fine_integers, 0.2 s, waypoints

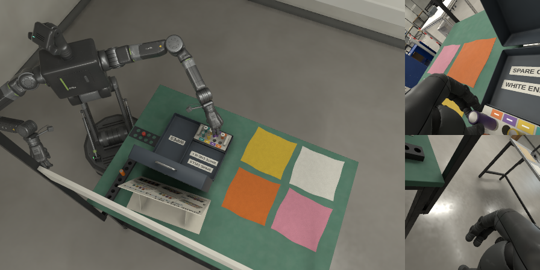R 371 -268 933, 0 0 -100, 100 0 0, 36, tips 15 21 124, 23 72 126, 6 73 126, -10 40 66, -22 39 59. L 477 629 952, 8 9 -99, -99 -14 -9, 13, tips 15 -31 124, 24 -60 125, 6 -59 125, -10 -43 56, -22 -42 51. Base. Camera 1252 339 2564, -43 12 -90, 30 95 -1
37070,-26814,93315,-22242,-22182,-7,3604,1486,2130,12432,2345,7212,12574,578,7257,12568,-977,4025,6589,-2158,3933,5926,47706,62944,95249,-22870,19753,-44,1293,1490,-3131,12390,2412,-5971,12519,588,-5879,12533,-1000,-4307,5565,-2209,-4201,5073,0,0,0

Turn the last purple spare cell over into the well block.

37055,-26813,93319,-22243,-22183,-9,3634,1492,2133,12433,2340,7289,12573,575,7252,12571,-978,4024,6597,-2147,3906,5934,47651,62915,94575,-22703,19619,46,36,1649,-4556,11974,2237,-5107,12224,608,-5240,12229,-1012,-4324,5552,-2171,-4209,5078,-1,8,0
